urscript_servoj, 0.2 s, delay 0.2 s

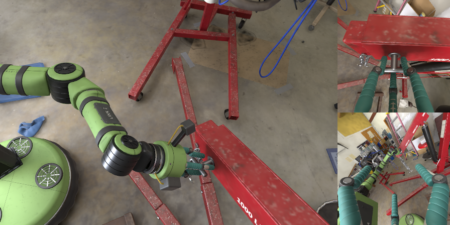R joints 55 34 0 111 -72 78 -9, 449 -117 1170, 22 97 -7, 97 -23 -9, 102. L joints 77 57 -58 70 28 -80 -57, 627 597 965, 46 67 -58, 67 17 72, 37. Torso joints 594. Camera 668 401 1550, -32 34 -88, 65 76 7
servoj([0.9570, 0.5946, -0.0083, 1.9360, -1.2497, 1.3668, -0.1611]) # right
rq_move(0) # right
servoj([1.3425, 1.0026, -1.0152, 1.2143, 0.4865, -1.3883, -0.9865]) # left
rq_move(163) # left
set_torso([0.594])

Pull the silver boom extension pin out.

servoj([0.9569, 0.5948, -0.0078, 1.9380, -1.2497, 1.3664, -0.1596]) # right
servoj([1.3398, 1.0035, -1.0150, 1.2257, 0.4854, -1.3957, -0.9794]) # left
rq_move(255) # left
